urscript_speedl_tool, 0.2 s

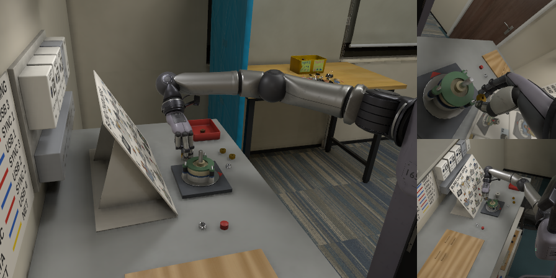R -47 453 841, 5 99 -12, 37 -13 -92, 11, tips 11 25 104, 20 48 106, 5 51 105, -9 36 47. Base. Camera 546, 2 43 90, 100 -4 0

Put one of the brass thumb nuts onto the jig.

speedl(in_tool([0.006, -0.007, 0.015, -0.04, 0.03, 0.00]), a=5)
rq_move(255)
set_thumb([0.000, 0.000, 0.000])
set_index([0.000, 0.000, 0.000])
set_middle([0.000, 0.000, 0.000])
set_ring([0.000, 0.000, 0.000])
set_base([0.000, 0.000, 0.00])
